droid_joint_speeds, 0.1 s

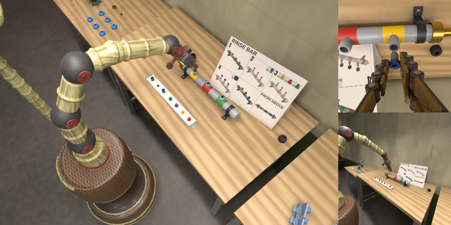R joints -1 6 19 92 1 33 0, 715 17 159, 50 2 -87, -2 100 1, 20. Torso joints 56. Base. Camera 163 -658 1208, 23 43 -87, 81 -58 -7

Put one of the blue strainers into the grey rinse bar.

[0.00, 0.07, 0.05, 0.00, 0.00, -0.12, 0.00, 0.89, 0.000, 0.000, 0.000, 0.00]
